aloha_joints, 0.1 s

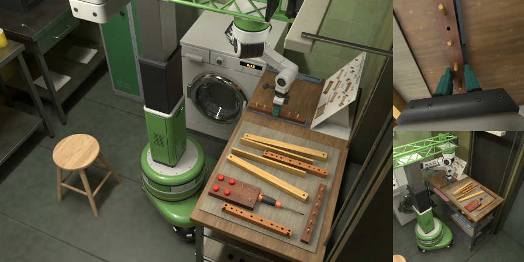R joints -122 67 128 120 -50 -75 -13, 463 199 898, -3 0 -100, -1 100 0, 29. Torso joints 605. Base. Camera 673 -1288 2311, -28 62 -73, 91 40 -1
[-2.127, 1.178, 2.232, 2.098, -0.872, -1.302, -0.228, 0.31, 0.605, 0.000, 0.000, 0.000]

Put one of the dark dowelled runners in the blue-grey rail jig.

[-2.115, 1.172, 2.227, 2.086, -0.881, -1.304, -0.223, 0.00, 0.605, 0.000, 0.000, 0.000]
